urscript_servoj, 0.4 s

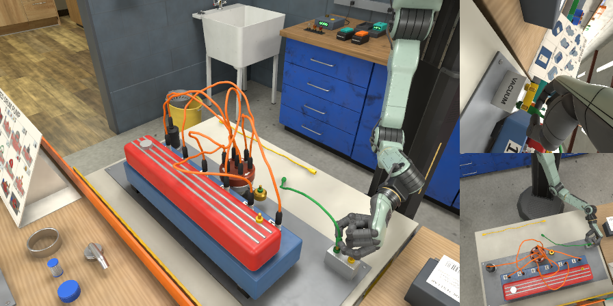R joints -59 22 90 -43 -53 -37, 574 513 908, 90 -24 -37, 24 97 -4, 3, tips 24 40 128, 26 69 130, 8 54 75, -14 52 67. Torso joints 568. Base. Camera 982 1008 1618, -20 -78 -59, -97 25 -1
servoj([-1.0359, 0.3891, 1.5693, -0.7470, -0.9249, -0.6456])
rq_move(249)
set_thumb([0.024, 0.040, 0.128])
set_index([0.026, 0.069, 0.130])
set_middle([0.008, 0.054, 0.075])
set_ring([-0.014, 0.052, 0.067])
set_torso([0.568])
set_base([0.000, 0.000, 0.0000])

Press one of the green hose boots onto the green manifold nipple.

servoj([-1.0261, 0.3670, 1.5598, -0.7353, -0.8685, -0.6525])
rq_move(255)
set_thumb([0.025, 0.055, 0.121])
set_index([0.027, 0.055, 0.122])
set_middle([0.008, 0.054, 0.076])
set_base([0.000, 0.000, 0.0004])
